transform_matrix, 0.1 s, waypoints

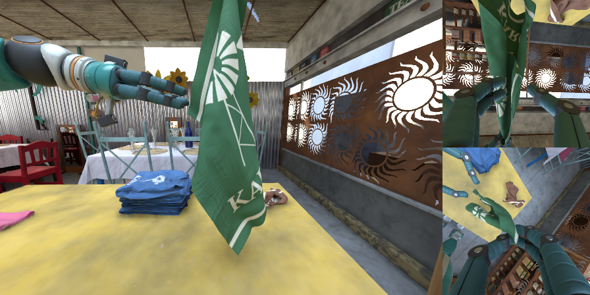R 475 -33 1328, 39 -28 -87, 69 -54 48, 0, tips 0 -8 145, 12 4 147, -12 4 147. L 495 82 1141, 9 -97 -24, 100 9 -1, 35, tips 0 27 145, 12 -26 147, -12 -26 147. Base. Head 0 10. Camera 201 0 1099, 98 0 -17, 0 -100 0
right matrix: 0.606 0.691 0.394 0.475 0.795 -0.537 -0.282 -0.033 0.017 0.484 -0.875 1.328; gripper: 0.000; thumb: 0.000 -0.008 0.145; index: 0.012 0.004 0.147; middle: -0.012 0.004 0.147
left matrix: -0.029 0.995 0.090 0.495 0.239 0.095 -0.966 0.082 -0.971 -0.007 -0.241 1.141; gripper: 0.035; thumb: 0.000 0.027 0.145; index: 0.012 -0.026 0.147; middle: -0.012 -0.026 0.147
base: 0.000 0.000 0.000
head: 0.000 0.174

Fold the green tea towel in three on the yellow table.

right matrix: 0.607 0.691 0.394 0.475 0.795 -0.537 -0.282 -0.034 0.017 0.484 -0.875 1.328; thumb: 0.000 0.018 0.130; index: 0.012 -0.018 0.135; middle: -0.012 -0.018 0.135
left matrix: -0.022 0.998 0.065 0.501 0.239 0.068 -0.969 0.056 -0.971 -0.005 -0.240 1.135; thumb: 0.000 0.026 0.145; index: 0.012 -0.025 0.147; middle: -0.012 -0.025 0.147
head: 0.000 0.185
